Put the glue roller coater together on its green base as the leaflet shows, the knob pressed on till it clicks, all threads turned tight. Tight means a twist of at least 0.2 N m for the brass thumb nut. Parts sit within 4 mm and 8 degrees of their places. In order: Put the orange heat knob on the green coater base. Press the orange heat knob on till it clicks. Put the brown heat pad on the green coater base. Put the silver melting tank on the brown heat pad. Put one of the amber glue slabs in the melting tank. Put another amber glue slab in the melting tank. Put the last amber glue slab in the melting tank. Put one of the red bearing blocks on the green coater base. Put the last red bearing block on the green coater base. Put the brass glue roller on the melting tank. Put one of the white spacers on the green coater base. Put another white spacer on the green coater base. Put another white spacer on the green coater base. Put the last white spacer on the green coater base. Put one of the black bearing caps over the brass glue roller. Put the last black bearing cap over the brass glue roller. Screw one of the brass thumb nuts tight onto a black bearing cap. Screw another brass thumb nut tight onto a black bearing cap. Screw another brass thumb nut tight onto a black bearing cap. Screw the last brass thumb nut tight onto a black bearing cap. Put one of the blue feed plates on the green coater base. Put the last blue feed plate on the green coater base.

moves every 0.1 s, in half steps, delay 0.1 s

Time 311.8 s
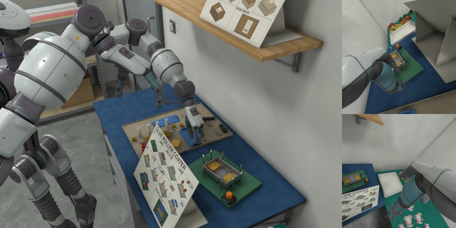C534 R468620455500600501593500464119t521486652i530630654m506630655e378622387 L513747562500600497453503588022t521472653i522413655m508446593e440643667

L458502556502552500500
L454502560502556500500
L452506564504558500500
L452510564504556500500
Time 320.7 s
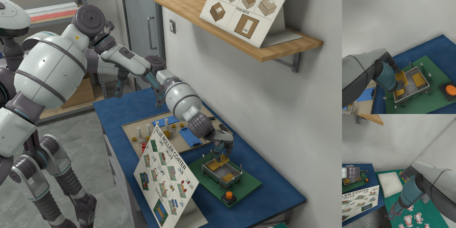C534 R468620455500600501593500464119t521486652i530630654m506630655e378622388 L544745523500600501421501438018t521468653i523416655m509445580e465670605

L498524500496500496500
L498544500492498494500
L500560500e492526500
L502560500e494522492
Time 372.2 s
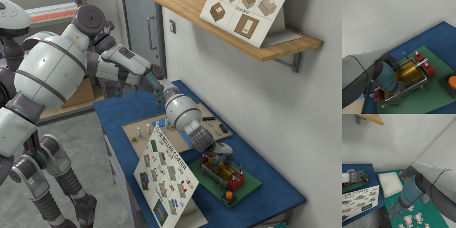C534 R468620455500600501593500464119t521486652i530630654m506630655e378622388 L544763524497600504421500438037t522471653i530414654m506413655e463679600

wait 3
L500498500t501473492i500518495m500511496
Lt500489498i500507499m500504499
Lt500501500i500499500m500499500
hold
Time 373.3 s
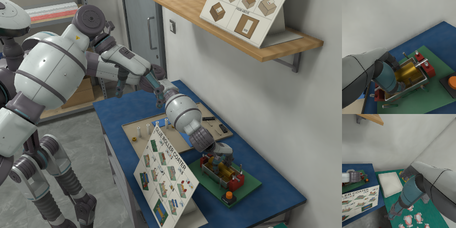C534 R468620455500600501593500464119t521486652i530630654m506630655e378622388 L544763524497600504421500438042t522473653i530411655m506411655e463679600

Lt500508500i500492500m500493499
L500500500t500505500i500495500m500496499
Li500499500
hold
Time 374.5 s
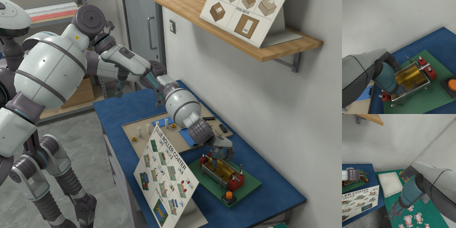C534 R468620455500600501593500464119t521486652i530630654m506630655e378622388 L543752524497600503421499439056t521481654i530405655m506405654e464676603

L462472564500514500500e487476594
L447492588500522502500t500499500e471482622
L437500604498526502500e457482640
L433498612498530500500e445474646
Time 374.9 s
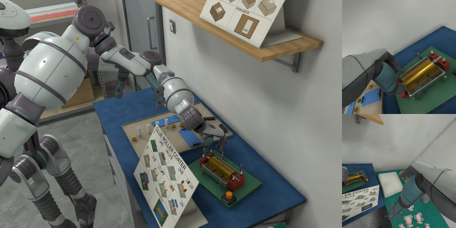C534 R468620455500600501593500464119t521486652i530630654m506630655e378623387 L534747539498600503413499450055t521480654i530405655m506405654e461671622

L427500611498532502500e435470644
L427500609498532502500e425466637
L429500609498534502500e417462631
L431500609498536502500e407456625
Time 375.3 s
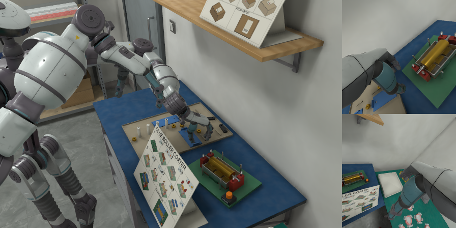C534 R468620455500600501593500464119t521486652i530630654m506630655e378622388 L518746563499600502404499472054t521480654i530405655m506405654e447665653

L431504612498536502500e401450617
L431500612498534500500
L429502611498534500500
L429500611498534500500
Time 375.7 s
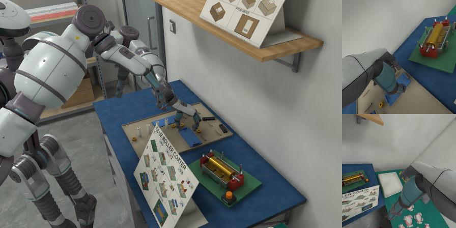C534 R468620455500600501593500464119t521486652i530630654m506630655e378622387 L503747586499600502400499498054t521480654i530405655m506405654e426655678

L431500611498532500500
L431502609498530502500
L435500606496528502500
L443502596496524500500
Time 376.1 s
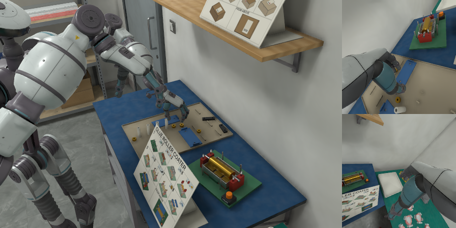C534 R468620455500600501593500464119t521486652i530630654m506630655e378622387 L488747610500600502402499522054t521480654i530405655m506405654e401641694

L449506584498520500500
L457512568500516502500e442466518
L468516554500512502500
L480516536
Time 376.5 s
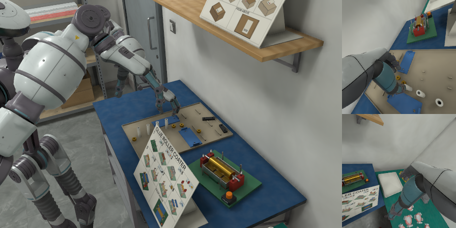C534 R468620455500600501593500464119t521486652i530630654m506630655e378622388 L478748626500600500407500536054t521480654i530405655m506405654e384630700

L488520522
L496514510500500500500
hold
hold
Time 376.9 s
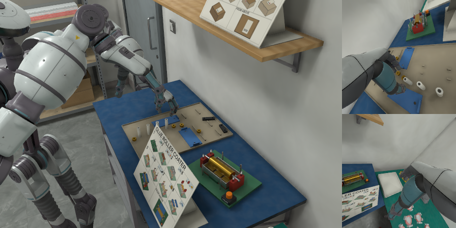C534 R468620455500600501593500464119t521486652i530630654m506630655e378622388 L475751630500600500407500537054t521480654i530405655m506405654e382629701

hold
L498504498t500496500i500503500m500503500
L498506496t500493500i500507500m500506500
L500508496t500490500i500509500m500509500
L500510498t500495500i500505500m500505500
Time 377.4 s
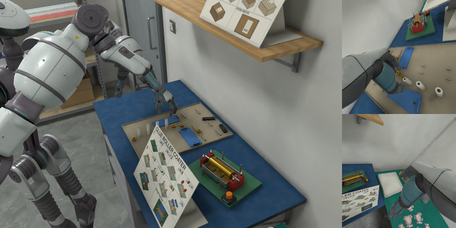C534 R468620455500600501593500464119t521486652i530630654m506630655e378622388 L475752630500600500407500537048t521476654i530408655m506408654e382629701

L500512498t500495500i500504500m500505500
L500514496t500496499i500503500m500501500
L498528494t501487497i500509498m500504499
L498540494t500499500i500501500m499500500
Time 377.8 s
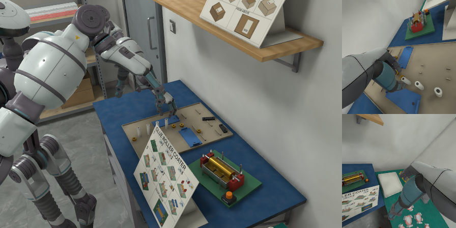C534 R468620455500600501593500464119t521486652i530630654m506630655e378622388 L475754629500600500407500537034t521469653i530415655m506415654e383630701

L500542496t500503501m500501501
L500536498m500500501
L500520498
L500506500
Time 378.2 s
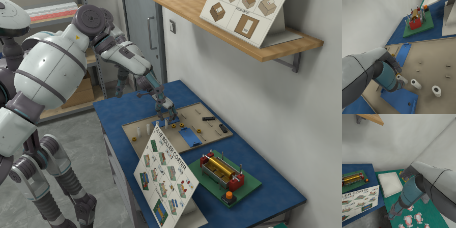C534 R468620455500600501593500464119t521486652i530630654m506630655e378622388 L475763628500600500407500537031t522467653i530416655m506416655e388634700

hold
hold
Lt500497500i500502500m500502500
Lt500493500i500505500m500506500
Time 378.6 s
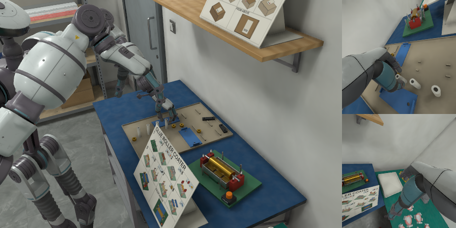C534 R468620455500600501593500464119t521486652i530630654m506630655e378622388 L475764628500600500407500537032t522468653i530416655m506416655e388635700

Li500508500m500509500
Lt500495500i500505500m500506500
Lt500495500i500505500m500506500
Lt500495500i500505500
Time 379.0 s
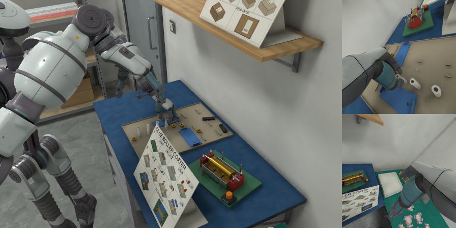C534 R468620455500600501593500464119t521486652i530630654m506630655e378622388 L475764628500600500407500537017t522461654i530423655m506424655e388635700

Lt500497499i500503499m500502499
Lt500494498i500504499m500503499
Lt500493498i500504499
Lm500503499
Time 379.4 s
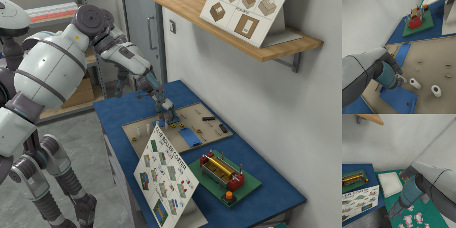C534 R468620455500600501593500464119t521486652i530630654m506630655e378622388 L475764628500600500407500537010t522457653i530427654m506427654e388635700

Li500504499m500503499
Lm500504499
Lt500494499
L500496500t500493498
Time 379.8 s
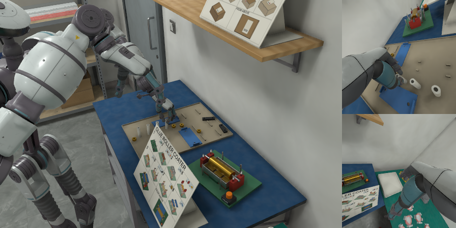C534 R468620455500600501593500464119t521486652i530630654m506630655e378622388 L475764628500600500407500537008t522456653i530429654m505427655e388635700

L500474500
L500450502t500496499i500502500
L500428500t500498500i500501500m501503499
L500416498
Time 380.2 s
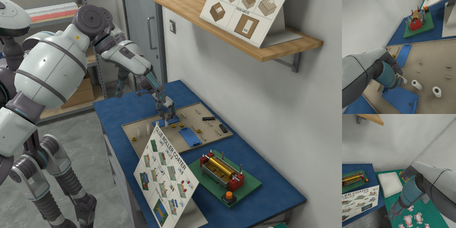C534 R468620455500600501593500464119t521486652i530630654m506630655e378622388 L475758628500600500407500537007t522456653i530429654m505428655e385632700

L506410492t499498500i499500500e466466506
L516410484t499498499m500502499e474478504
L532428462500504502500i500499500
L550452440500506502500
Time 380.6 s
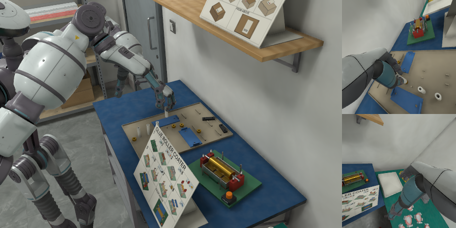C534 R468620455500600501593500464119t521486652i530630654m506630655e378622388 L476739627500600500407500537009t522457654i530428655m506428655e378625702

L569478421500506500500t500498500
L581494409500508500500
L585500405500508500500
L583500405500508498500
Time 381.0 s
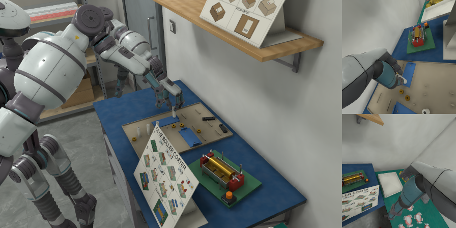C534 R468620455500600501593500464119t521486652i530630654m506630655e378622388 L490732611499600500409499542010t522458654i530428655m506428655e393633698

L583500405500510498500t499499499
L581498403500510498500
L583498403500510498500e594554435
L583500403500510498500e593544429
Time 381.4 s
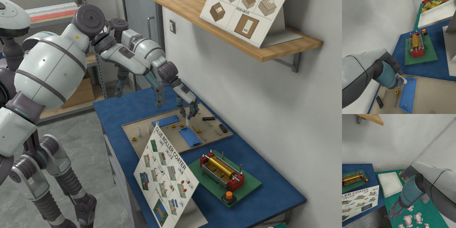C534 R468620455500600501593500464119t521486652i530630654m506630655e378622388 L508732590499600500412499548010t522458653i530428655m506428655e414648687

L585500403500510498500t500496499i500501499
L583500405500510498500t500495499i500502499
L579500407500508498500t500494499m500503499
L577500411500508498500t500493498i500503499
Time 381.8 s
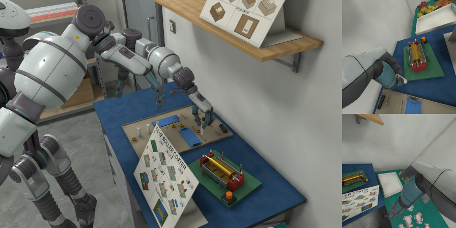C534 R468620455500600501593500464119t521486652i530630654m506630655e378622388 L526733569499600500416499555009t522457653i530428654m506428655e434657671

L569500420500506498500e561520420
L558502432500504498500t500495498e551512430
L546510448500504496500t499496499i499502500
L534522462m501504498
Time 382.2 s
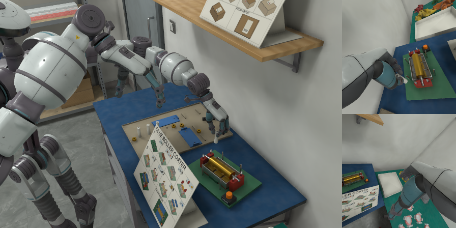C534 R468620455500600501593500464119t521486652i530630654m506630655e378622388 L541732551498600501419498559008t522456653i530429654m505428655e448662653

L520524480t499494499i500503500
L508522494t500495498i500502499
L500516500t499496499m500503499
Lt499497499i499500500
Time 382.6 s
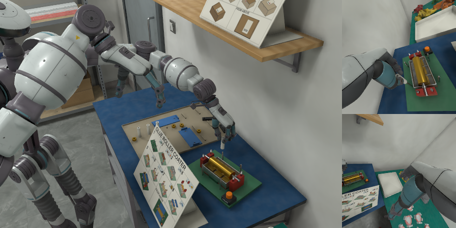C534 R468620455500600501593500464119t521486652i530630654m506630655e378622388 L547737545500600501420499560008t522456653i530429654m506428655e451666646

hold
Li500501500
hold
Lt499498500i500501500
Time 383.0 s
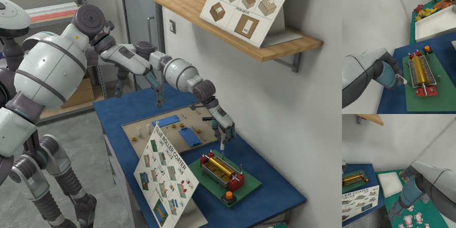C534 R468620455500600501593500464119t521486652i530630654m506630655e378622388 L546738545500600500420500560009t522457653i529428655m506428655e451666646

L500500502i500500499m500502499
L500504502
L500510502498500498500t499498499i500499500
L498512500496500496500
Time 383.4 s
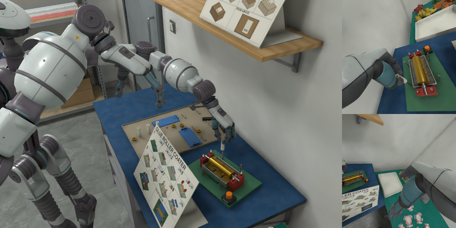C534 R468620455500600501593500464119t521486652i530630654m506630655e378622387 L546738545500600500420500560009t522458654i530428654m505428655e451666646

L498512502496500494500
L500510502t500497499i500501500
L498512502498500496500t500496499i500502500
L500512500
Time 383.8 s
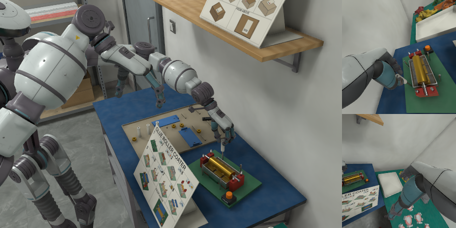C534 R468620455500600501593500464119t521486652i530630654m506630655e378622387 L546741546503600498420504560010t522457653i530427654m505428655e450668648

L500512500
L500510498
L500508500
L500506500t500497500
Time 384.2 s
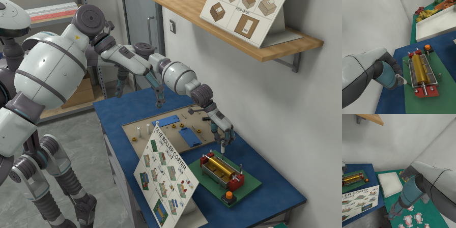C534 R468620455500600501593500464119t521486652i530630654m506630655e378622387 L546743546505600498420505560009t522457653i530428655m505428655e449669648

Lt500498500
Li500500499
hold
L500504500t499498499
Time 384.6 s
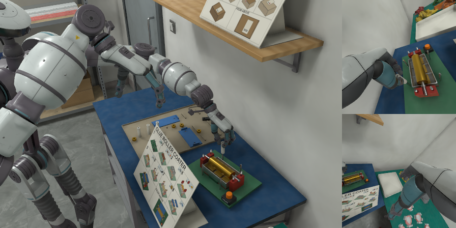C534 R468620455500600501593500464119t521486652i530630654m506630655e378622387 L546744546505600498420505560009t522458654i530428654m505428655e449669648

L500522500
L500538500
L500550500t500496499i500501500
L500550500e500514490
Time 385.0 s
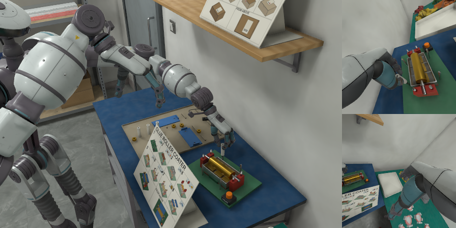C534 R468620455500600501593500464119t521486652i530630654m506630655e378622387 L546749546504600498420505560010t521458653i530428654m505428655e449671647

L498548500
L500538500t500496499i500502500m501503499
L498532500
L500520500t500496499
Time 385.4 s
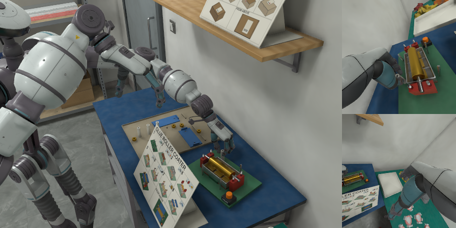C534 R468620455500600501593500464119t521486652i530630654m506630655e378622388 L546758546505600498420505560009t522457653i530428654m506427655e449674645

L500510500
Lt500497499
Li499500500
Lt500498500
Lt500499500i500501500m500502499
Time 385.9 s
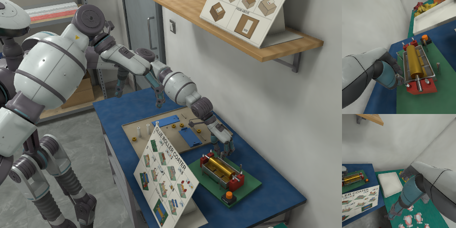C534 R468620455500600501593500464119t521486652i530630654m506630655e378622388 L546761546505600498420505560009t522457653i529428655m506427655e449676644

Li501500500m500501500
Lt500500499m500499500
Lt500501500i500499500
Li500499500m500499500
Lt500502500i500498500m500499500
Lt500504500i500496500m500496500
Lt500507500i500492500m500491499
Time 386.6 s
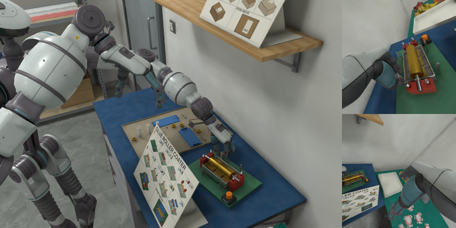C534 R468620455500600501593500464119t521486652i530630654m506630655e378622388 L546761546505600498420505560012t522458653i530427655m506425655e449676644

Lt500507500i500492500
Lt500504500i500495500m500496500
hold
hold
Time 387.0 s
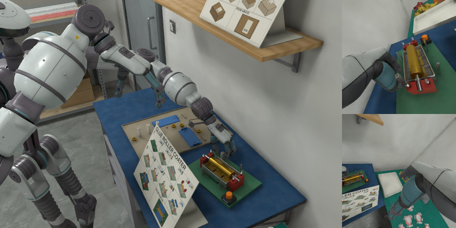C534 R468620455500600501593500464119t521486652i530630654m506630655e378622388 L546761546505600498420505560028t521466653i530418655m506417655e449676644

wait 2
L500492500
L500470500
L498448504500500502500
L490438512502502502500
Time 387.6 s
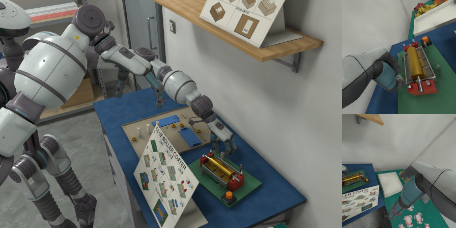C534 R468620455500600501593500464119t521486652i530630654m506630655e378622388 L547757546505600498420505560028t521466653i530418655m506417655e449675645

L474444522
L454466544500502502500e474468556
L434488564500504502500
L419498579502506502500
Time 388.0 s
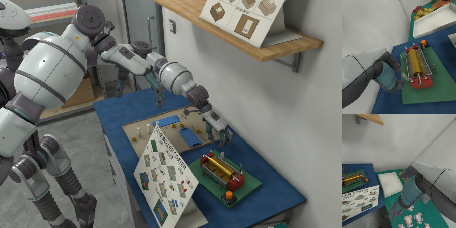C534 R468620455500600501593500464119t521486652i530630654m506630655e378622388 L539747553504600498421504561028t521466653i530418655m506417655e446668653

L409500587500506504500
L407498589500506504500
L405500589500506504500
L407502589500506502500
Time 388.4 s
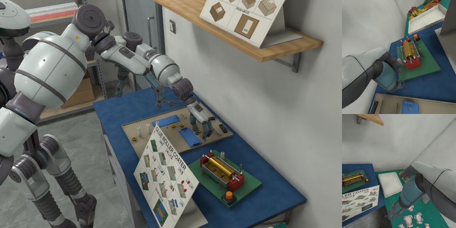C534 R468620455500600501593500464119t521486652i530630654m506630655e378622388 L520747571503600499424503564028t521466653i530418655m506417655e431661672

L407502589502506504500
L407502589502508504500
L407502589500508504500
L407502589500506504500
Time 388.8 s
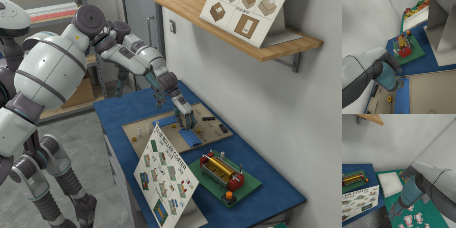C534 R468620455500600501593500464119t521486652i530630654m506630655e378622388 L500747590502600500427502568028t521466653i530418655m506417655e414650687

L407500589500506504500
L409500587
L415502581500504502500e420442529
L425506573502506502500e432450521
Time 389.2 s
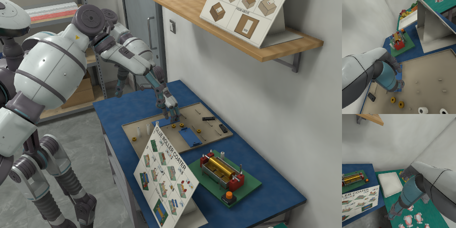C534 R468620455500600501593500464119t521486652i530630654m506630655e378622388 L479746609501600500429501571028t521466653i530418655m506417655e395635697

L438508564e446456514
L448512552500502504500
L460518538
L476518524
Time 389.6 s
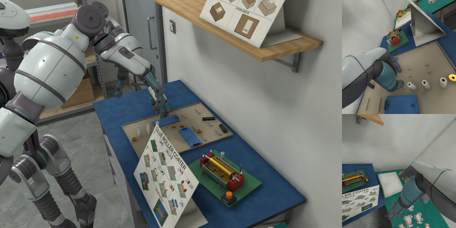C534 R468620455500600501593500464119t521486652i530630654m506630655e378622387 L466749622500600500431500573028t521466653i530418655m506417655e383625700

L488516514
L494512506
hold
hold
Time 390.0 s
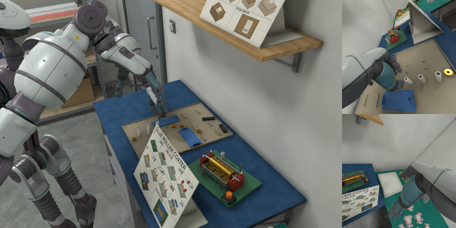C534 R468620455500600501593500464119t521486652i530630654m506630655e378622387 L463751624500600500431500573028t521466653i530418655m506417655e381623701

L498504498
L494512496t500502500i500498500m500498500
L492516494
L494518494t500502500
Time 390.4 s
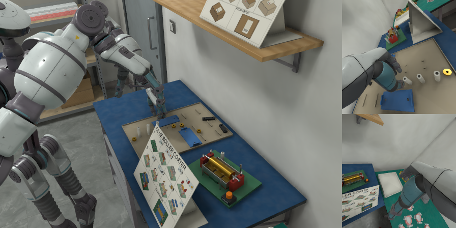C534 R468620455500600501593500464119t521486652i530630654m506630655e378622388 L462753624499600500431500573030t521467653i530417655m506416655e382624701

L494528494
L492540496
L494542498
L498536500
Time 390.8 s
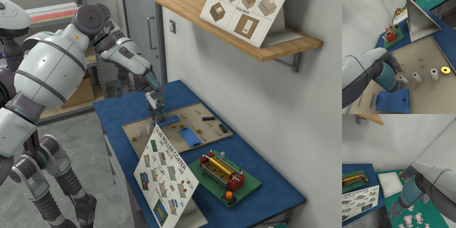C534 R468620455500600501593500464119t521486652i530630654m506630655e378622388 L461760623499600500431500573032t521468653i530416655m506415655e384627700

L500522500
hold
hold
hold
